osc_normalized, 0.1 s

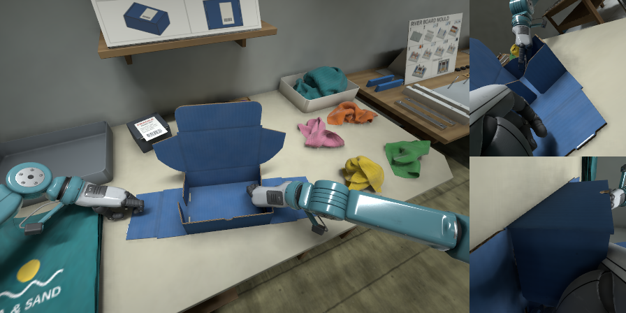R 493 -74 822, 73 8 -68, -12 99 0, 0, tips 15 39 124, 22 51 126, 3 51 125. L 419 286 815, 4 -20 -98, -18 96 -20, 16, tips 17 -25 106, 17 -69 107, 6 -44 74. Base. Head 0 47. Camera 161 0 1327, 68 0 -73, 0 -100 0

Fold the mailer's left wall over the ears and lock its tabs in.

[0.000, 0.000, 0.000, 0.000, 0.000, 0.000, 1.00, 0.000, 0.000, 0.000, 0.000, 0.000, 0.000, 0.000, 0.000, 0.000, 0.000, 0.000, 0.000, 0.000, 0.000, 0.000, 0.66, 0.000, 0.000, 0.000, 0.000, 0.000, 0.000, 0.000, 0.000, 0.000, 0.000, 0.000, 0.000, 0.000, 0.000]
